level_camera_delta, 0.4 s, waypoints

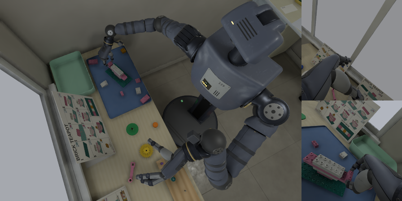R -286 1068 685, 10 99 -9, -69 0 -73, 15, tips 15 26 124, 15 67 125, 6 45 62, -11 42 56, -22 42 51. L -18 619 31, -84 48 27, 29 -4 96, 96, tips 15 12 123, 21 -106 124, 4 -106 125, -13 -107 122, -28 -104 102. Base. Camera 1160, 0 93 36, 100 0 0

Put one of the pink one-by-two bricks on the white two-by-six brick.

R499502501500500500485t501514497i501486497m500500500r500500500l501499501 L500500500 B500500500
